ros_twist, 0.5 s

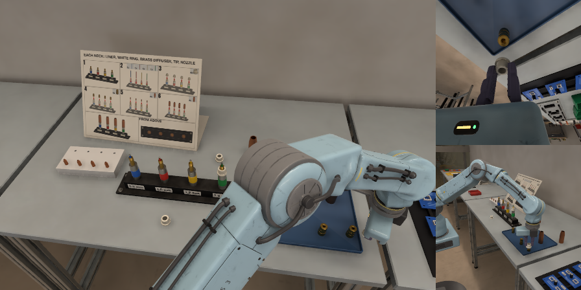R 436 -500 73, 0 0 -100, 89 -46 0, 20. Base. Camera 48 -173 717, 71 6 -70, 6 -100 -3

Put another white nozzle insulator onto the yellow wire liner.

twist: {linear: {x: 0.064, y: 0.194, z: 0.115}, angular: {x: 0.01, y: 0.00, z: -0.51}}
gripper: {position: 0.000}
cmd_vel: {linear: {x: 0.000, y: 0.000}, angular: {z: 0.000}}
